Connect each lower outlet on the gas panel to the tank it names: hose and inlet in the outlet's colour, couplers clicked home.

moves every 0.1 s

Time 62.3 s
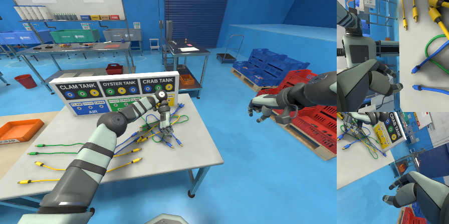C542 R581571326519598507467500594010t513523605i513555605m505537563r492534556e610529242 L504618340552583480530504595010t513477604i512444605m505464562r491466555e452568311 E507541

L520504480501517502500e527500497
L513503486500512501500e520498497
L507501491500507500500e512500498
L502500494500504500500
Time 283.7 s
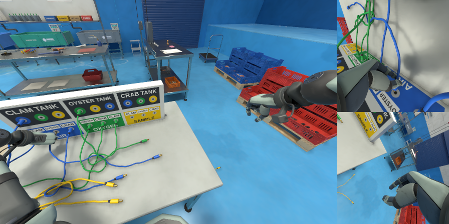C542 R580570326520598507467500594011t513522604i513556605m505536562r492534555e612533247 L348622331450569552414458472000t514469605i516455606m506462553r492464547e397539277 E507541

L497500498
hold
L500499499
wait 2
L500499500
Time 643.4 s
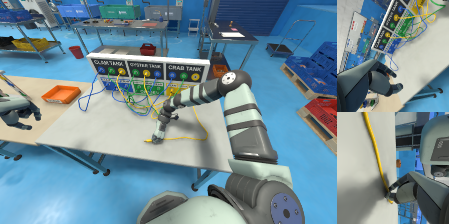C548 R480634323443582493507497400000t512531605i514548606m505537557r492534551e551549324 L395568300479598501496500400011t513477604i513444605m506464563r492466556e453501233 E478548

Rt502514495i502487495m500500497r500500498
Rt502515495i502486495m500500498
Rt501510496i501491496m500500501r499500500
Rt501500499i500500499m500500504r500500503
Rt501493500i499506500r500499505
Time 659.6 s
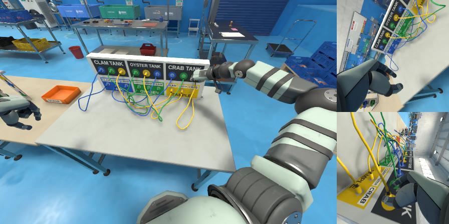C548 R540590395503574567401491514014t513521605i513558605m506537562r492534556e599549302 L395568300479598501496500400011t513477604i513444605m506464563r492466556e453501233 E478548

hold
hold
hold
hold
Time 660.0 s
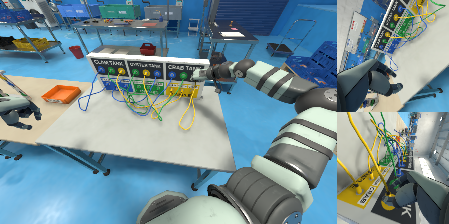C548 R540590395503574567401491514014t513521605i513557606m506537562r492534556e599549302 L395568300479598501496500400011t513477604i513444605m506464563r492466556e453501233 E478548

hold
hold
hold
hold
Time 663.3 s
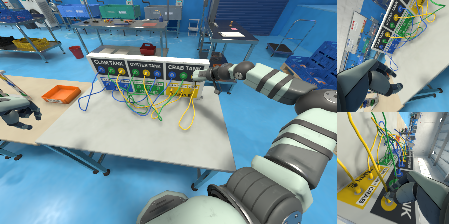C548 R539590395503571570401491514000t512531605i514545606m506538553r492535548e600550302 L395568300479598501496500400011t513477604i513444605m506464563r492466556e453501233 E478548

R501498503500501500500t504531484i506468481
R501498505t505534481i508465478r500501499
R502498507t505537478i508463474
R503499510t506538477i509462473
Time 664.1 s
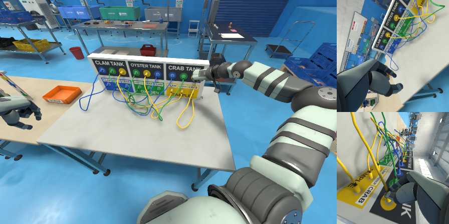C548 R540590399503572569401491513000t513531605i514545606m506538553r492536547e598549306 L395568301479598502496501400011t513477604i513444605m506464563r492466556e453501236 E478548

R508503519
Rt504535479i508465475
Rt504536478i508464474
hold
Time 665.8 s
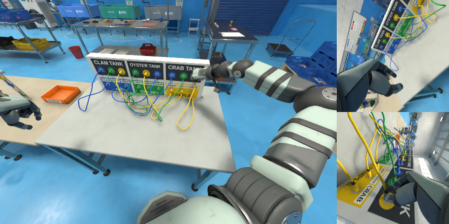C548 R539589397504572570402491515005t512527605i513551606m505537561r492534555e598549302 L395568300479598501496500400011t513477604i513444605m506464563r492466556e453501233 E478548

Rt499492500i500506500
Rt500493500m500500501
Rt501497500
Rt501500500
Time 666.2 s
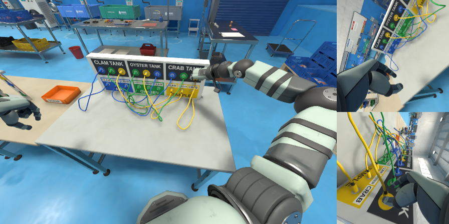C548 R539588397504572570402491515014t512520605i513557606m505537562r492533555e598549303 L395568300479598501496500400011t513477604i513444605m506464563r492466556e453501233 E478548

hold
hold
hold
R500501497
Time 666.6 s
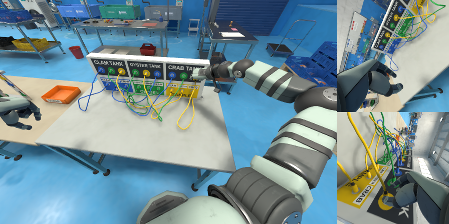C548 R539589396504572570402491515014t513521605i513557606m505537562r492533555e598549303 L395568300479598501496500400011t513477604i513444605m506464563r492466556e453501233 E478548

R500502496
R501503496
R501503496
hold
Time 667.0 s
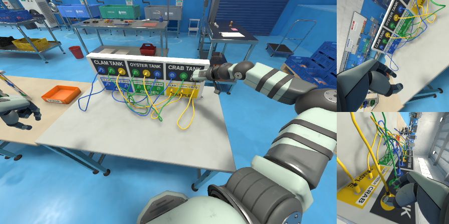C548 R539590395504572570402491515014t513521605i513557606m505537562r492533555e599550302 L395568300479598501496500400011t513477604i513444605m506464563r492466556e453501233 E478548

hold
Rt500503500i500498500
Rt500506500i500494500
Rt500506500
Rt500506500i500494500
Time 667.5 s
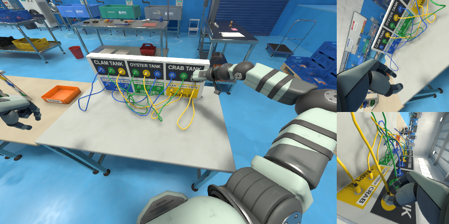C548 R539590395504572570402491515007t513525605i513553606m505537562r492533555e600550302 L395568300479598501496500400011t513477604i513444605m506464563r492466556e453501233 E478548

Rt500506500i501494500
Rt500505500i501494500
Rt500506500i501493500
Rt500502499i500496499
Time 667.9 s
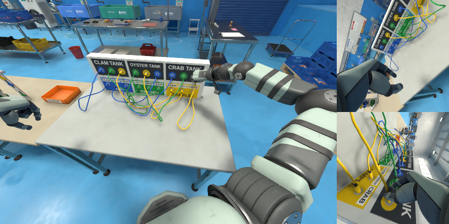C548 R539590395504571570402491515000t513530605i514548606m505537562r492533555e600550302 L395568300479598501496500400011t513477604i513444605m506464563r492466556e453501233 E478548

Rt501512496i502487496m500500499r500500499
Rt502520492i504479491m500500497r500500497
Rt502525490i504475489
Rm500500497
Rt502521492i504479491m500500497r500500498
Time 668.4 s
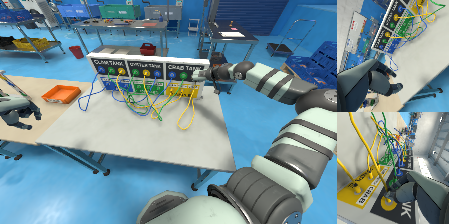C548 R539590395504571570402491515000t513532605i514546606m505537559r492533553e600550302 L395568300479598501496500400011t513477604i513444605m506464563r492466556e453501233 E478548

Rt501515495i502485494r500500498
Rt501513496i502487495m500500497r500500498
Rt501514495i502485494r500500498
Rt501513496i502486495m500500498r500500498
Rt502515495i503484494m500500498r500501498
R500499500501500500500t503522491i505476490m500501498
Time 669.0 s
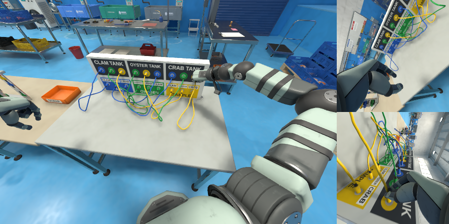C548 R539590395504572570402491515000t512532605i513547606m505537555r492534549e600550302 L395568300479598501496500400011t513477604i513444605m506464563r492466556e453501233 E478548

R500499501502500500500t504531484i507468482r500501499
R501499502502500500500t505534481i508465479r500501499
R502498504503500500500t506538477i509462475m500500499
R503499506t506539476i509461473r500501499
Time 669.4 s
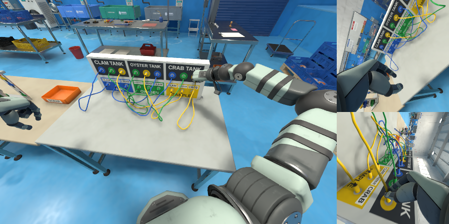C548 R539590396503570571401490514000t513532605i514546606m505538553r492535548e600550302 L395568300479598501496500400011t513477604i513444605m506464563r492466556e453501234 E478548

R504500509i509462474
R505501512t504534481i507466479
R506501515t503530485i506470483m500500501
R507502517t502525489i504475488r500500501
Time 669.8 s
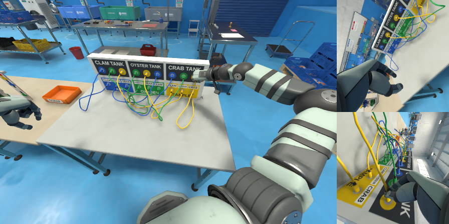C548 R540590398503570572401490513000t513532605i514546606m505538553r492536547e599550305 L395568301479598502496501400011t513477604i513444605m506464563r492466556e453501235 E478548

R508503519t501521492i503479491m500499502r500500502
hold
R508506516t498513495i501487495m500499503r500499502
Rt498509497i501491497m500500503r500499502
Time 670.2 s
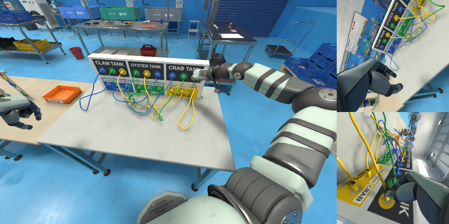C548 R540589399502570572401490513000t515533605i514544606m505537555r492535549e599550306 L395568301479598502496501400011t513477604i513444605m506464563r492466556e453501236 E478548

hold
Rm500500502r500499502
hold
hold
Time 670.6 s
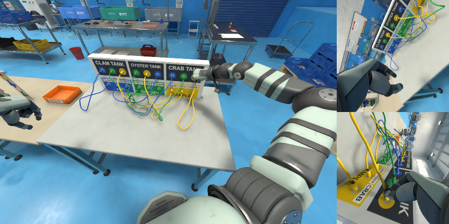C548 R540589400502569572401490513000t517532605i516544606m505537558r492534551e599550306 L395568301479598502496501400011t513477604i513444605m506464563r492466556e453501236 E478548

hold
hold
R506506513t497509497m500500501r500500501
R505504510t499504499i500497499
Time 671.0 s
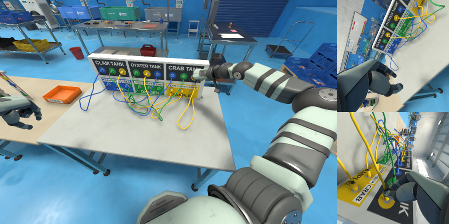C548 R540589399502569572401490513000t517532605i516544606m505537559r492534552e599550306 L395568301479598502496501400011t513477604i513444605m506464563r492466556e453501236 E478548

R503503507t500499500i500501500m500500499r500500499
R501501503m500500499r500500499
R500500501
R499499499
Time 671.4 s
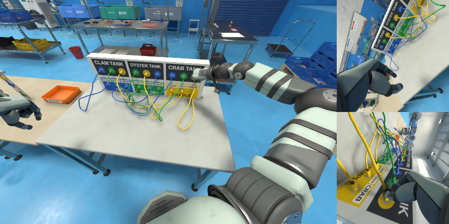C548 R539589397503569572401490514000t517530606i516544606m505537558r492534552e599549303 L395568300479598501496500400011t513477604i513444605m506464563r492466556e453501234 E478548

R499499498t499500500i500503501
Rt500497499i500507500
Rt498494499i499513499m500500502r500500502
Rt496490498i497516496m500500503r500500503
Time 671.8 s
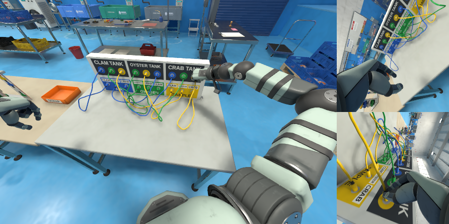C548 R539589397504569572402490514003t516527605i516549606m505537558r492534552e599549302 L395568300479598501496500400011t513477604i513444605m506464563r492466556e453501233 E478548

Rt497492499i497512498m500500503r500500503
Rt498497500i498504501m500500502r500500502
Ri499499502
Rm500500501
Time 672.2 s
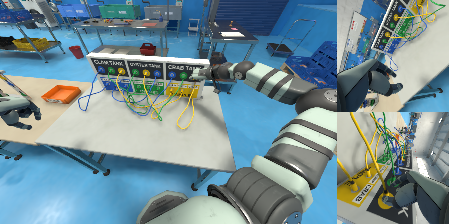C548 R539589397504569572402490514015t513521604i513559605m505536561r492534555e600550302 L395568300479598501496500400011t513477604i513444605m506464563r492466556e453501233 E478548

hold
hold
hold
R500501498499500500500e500504502
R500503497
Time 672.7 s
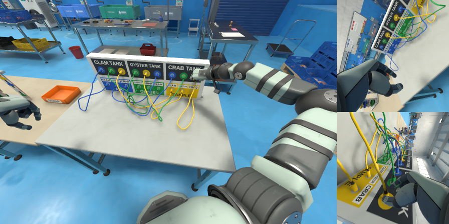C548 R539589396504569572402490514014t513521605i513558605m505536562r492534555e600550302 L395568300479598501496500400011t513477604i513444605m506464563r492466556e453501233 E478548

R500504496498500501500
R500503496498500501500
R499502497
hold
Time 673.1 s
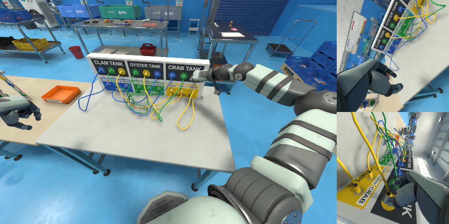C548 R539591396503571570402489515014t513521605i513558605m505536562r492534555e600551302 L395568300479598501496500400011t513477604i513444605m506464563r492466556e453501233 E478548

R499499498
Rt500502500i500499500
Rt500505500i500495500
hold
Rt499504500i500495500
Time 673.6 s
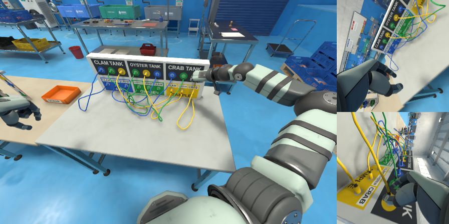C548 R539591395503571570402489515008t513525605i513555605m505536562r492534555e600551302 L395568300479598501496500400011t513477604i513444605m506464563r492466556e453501233 E478548

Rt499504500i500495500
Rt499504500i500495500
Rt500505500i501495500
Rt500505500i501494500
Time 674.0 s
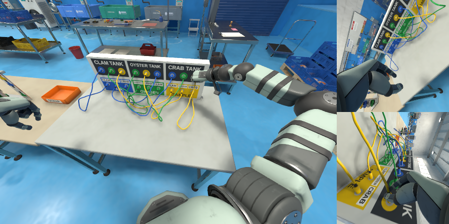C548 R539591395503571570402489515001t512529605i513549606m505536562r492534555e600551302 L395568300479598501496500400011t513477604i513444605m506464563r492466556e453501233 E478548

Rt500505500i500497500
Rt501507497i501492497
R500499499t502518494i503482493m500500498r500500498
Rt503524490i505476489m500500497
Rr500500497
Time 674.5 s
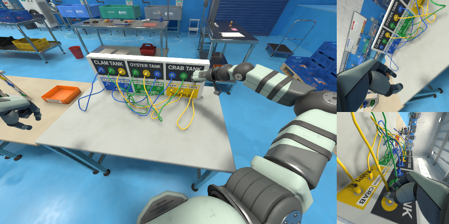C548 R539591395503571570402490515000t513532605i513547606m505537560r492534554e600551302 L395568300479598501496500400011t513477604i513444605m506464563r492466556e453501233 E478548

Rm500500497
Rr500500498
Rm500500497r500500498
hold
Rt502522490r500500498
R499499498t502515494i503484493m500500501r500501500
R499499497t501507497i502492497m500501503r500500503
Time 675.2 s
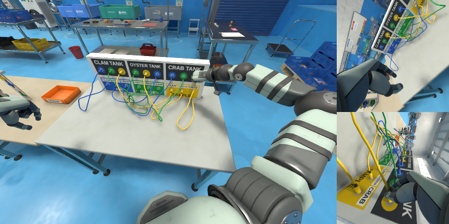C548 R539591395503571570402489515000t513532605i513547606m505537557r492534550e600551302 L395568300479598501496500400011t513477604i513444605m506464563r492466556e453501233 E478548

Rt500497499i500502499m500500504r500499505
Rt500492500i499507500m500501503r500499505
Rt500489500i498511499m500499503r500500503
Rm500500502
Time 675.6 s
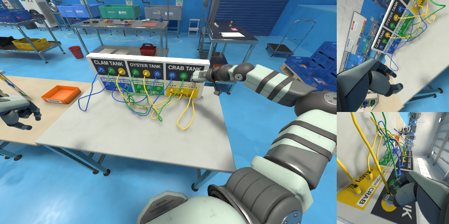C548 R539591395503571570402489515011t513523605i513555605m505537561r492533555e600551302 L395568300479598501496500400011t513477604i513444605m506464563r492466556e453501233 E478548

Rt500496500i500505500
Ri500501500m500500501
Ri500499500
Ri500499500
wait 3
R500498499
R500498500
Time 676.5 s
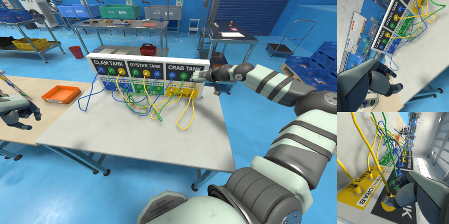C548 R539591395503571570402489515014t513521605i513558605m505537562r492534556e600551302 L395568300479598501496500400011t513477604i513444605m506464563r492466556e453501233 E478548

hold
hold
Rt500502500i500499500
Rt500505500i500496500
Rt500505500i500495500
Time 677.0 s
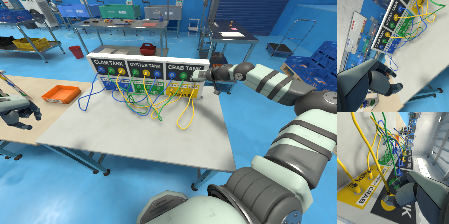C548 R539591395503571570402489515010t513524605i513556605m505537562r492534556e600551302 L395568300479598501496500400011t513477604i513444605m506464563r492466556e453501233 E478548

Rt500505500i500495500
Rt500504500i500495500
Rt500504500i501495500
Rt500504500i501495500
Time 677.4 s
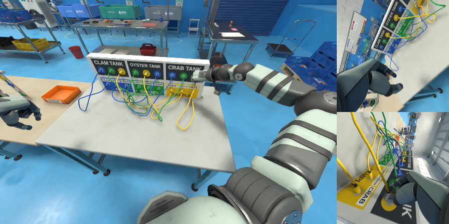C548 R539591395503571570402489515002t513529605i513550605m505537562r492534556e600551302 L395568300479598501496500400011t513477604i513444605m506464563r492466556e453501233 E478548

Rt500505500i501495500
Rt500505500i500499500
Rt500504498i500495498
Rt501513495i502486495m500500498r500500498
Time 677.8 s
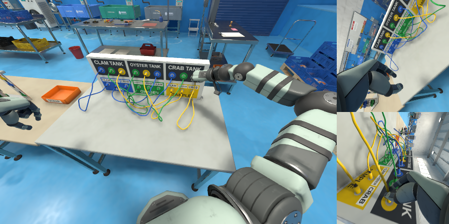C548 R539591395503571570402489515000t513531605i513548606m505537562r492534556e600551302 L395568300479598501496500400011t513477604i513444605m506464563r492466556e453501233 E478548

Rt502520491i504478491m500500497
Rt502522491i504477490r500500497
Rm500500497
Rr500500498
Rm500500497r500500498
Rr500500498
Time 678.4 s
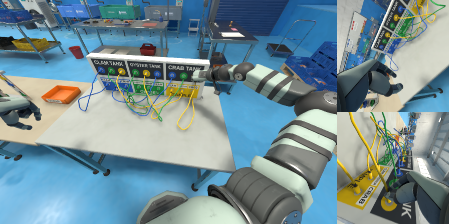C548 R539590395503571570402489515000t513531604i514547606m505537557r492534551e600551302 L395568300479598501496500400011t513477604i513444605m506464563r492466556e453501233 E478548

Rt501516494i502484493m500500497r500500498
Rt501511497i501489496r500500498
Rm500500498r500500498
R500500499m500500498r500501498
Rt501513496i502487495m500501498
hold
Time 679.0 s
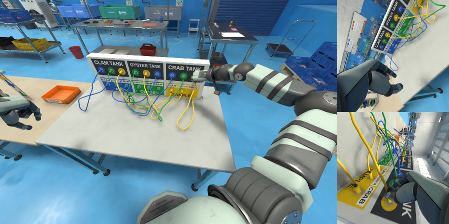C548 R539591395503571570402489515000t512532605i514547606m505538553r492535548e600551302 L395568300479598501496500400011t513477604i513444605m506464563r492466556e453501233 E478548

Rt502515494i503484494r500501499
Rt502517493i503482492
Rt502519492i503480491r500501499
Rt503528486i504471484r500501500
R501499501502500500500t506536478i509464476
R502499502504500500500t506537477i509464475
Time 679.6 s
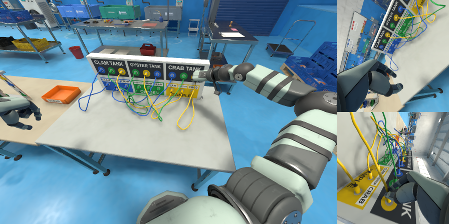C548 R539590396503570571402489514000t512532604i514546606m505538553r492536547e600551302 L395568300479598501496500400011t513477604i513444605m506464563r492466556e453501233 E478548

R503498502505501499500
R504498505
R504499508503501500500
R505500511
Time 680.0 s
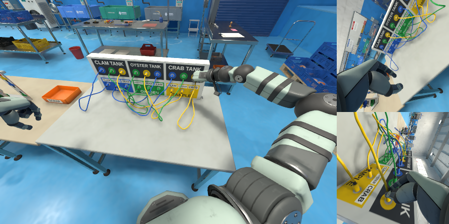C548 R540590397503567574402490514000t513533604i514547606m505538553r492536547e601552303 L395568300479598501496501400011t513477604i513444605m506464563r492466556e453501234 E478548

R507501514
R508501516501501500500
R509502518
R510502519
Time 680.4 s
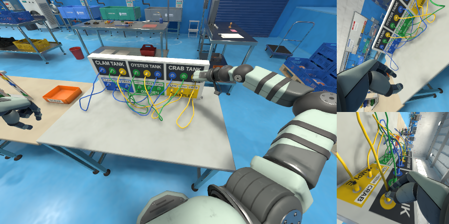C548 R540590399502568574401490512000t513533604i514547606m505538553r492536547e601552305 L395568301479598502496501400011t513477604i513444605m506464563r492466556e453501236 E478548

hold
hold
R509502518
R508502518
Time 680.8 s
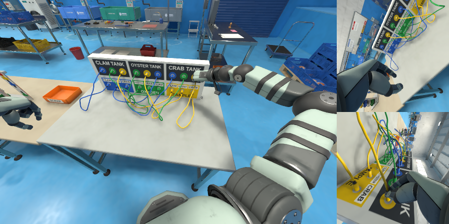C548 R541590399502568574401490512000t513533604i514547606m505538553r492536547e601552305 L395568301479598502496501400011t513477604i513444605m506464563r492466556e453501236 E478548

R507503518
R508504518
R509504518
hold
R509503518
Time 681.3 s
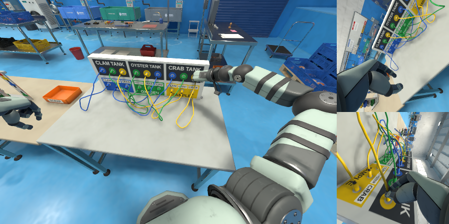C548 R540590399502568574401490512000t513533604i514547606m505538553r492536547e601552305 L395568301479598502496501400011t513477604i513444605m506464563r492466556e453502236 E478548

hold
hold
R508502516
R506501514
R505500512
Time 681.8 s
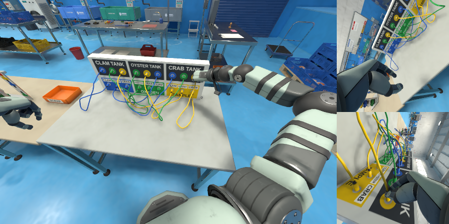C548 R540590398502568574401490513000t513533604i514547606m505538553r492536547e601552305 L395568301479598502496501400011t513477604i513444605m506464563r492466556e453501236 E478548

R503499510
hold
R504499512
R506499515
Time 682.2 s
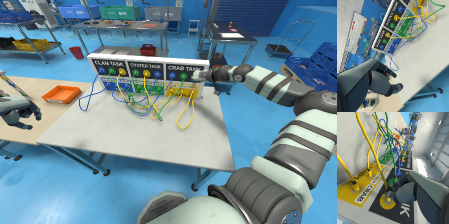C548 R540590398503568574401490513000t513533604i514547606m505538553r492536547e600552304 L395568301479598501496501400011t513477604i513444605m506464563r492466556e453501235 E478548

R508500517
R508501518
R508504517
hold
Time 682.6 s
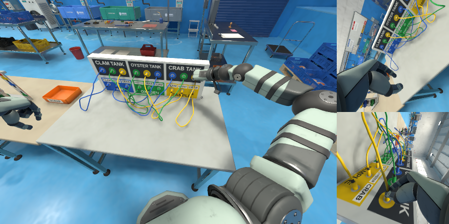C548 R540589400502567574401490513000t513533604i514547606m505538553r492536547e600551305 L395568301479598502496501400011t513477604i513444605m506464563r492466556e453501235 E478548

R509503515
R508503515
R507503515
hold
